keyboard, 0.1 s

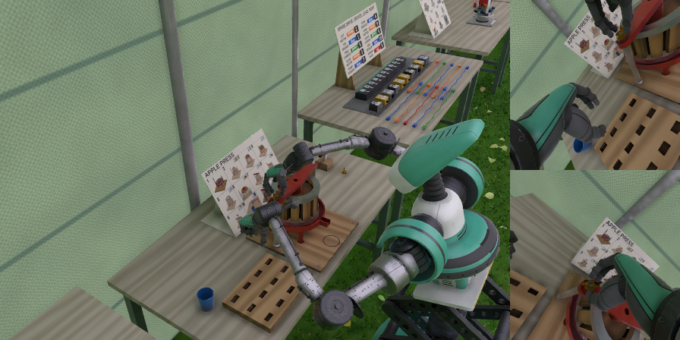R 32 1046 1360, 1 100 0, -82 1 57, 26, tips 14 27 124, 24 68 126, 6 68 125, -10 42 57, -22 41 52. L -35 1092 1175, 0 100 0, 49 0 -87, 42, tips 15 -18 124, 24 -75 125, 6 -75 125, -10 -40 66, -21 -39 60. Base. Camera 1309, -2 57 82, 100 4 0

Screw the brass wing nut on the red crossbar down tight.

R> d2 r13 w2 q2 z5 thumb 1 0 1 little 0 -1 2 L> x1
